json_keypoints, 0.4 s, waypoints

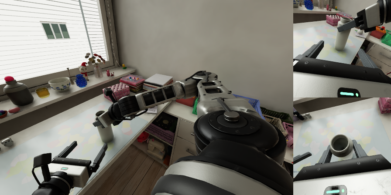R 475 -263 133, 78 9 -62, 11 -99 0, 61. L 412 -157 110, 49 -85 -21, -87 -50 0, 110. Camera 92 -73 473, 50 -70 -51, -82 -58 0
{"right": {"points": [381.0, -273.7, 207.4, 470.2, -222.9, 133.3, 479.2, -303.3, 133.1]}, "left": {"points": [353.1, -55.3, 135.5, 355.9, -189.3, 110.3, 468.0, -124.4, 110.4]}}

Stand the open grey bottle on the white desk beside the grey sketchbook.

{"right": {"points": [380.8, -273.6, 231.6, 470.7, -227.9, 157.5, 478.6, -298.3, 157.5]}, "left": {"points": [352.6, -55.0, 134.9, 355.3, -189.0, 110.1, 467.5, -124.2, 110.0]}}
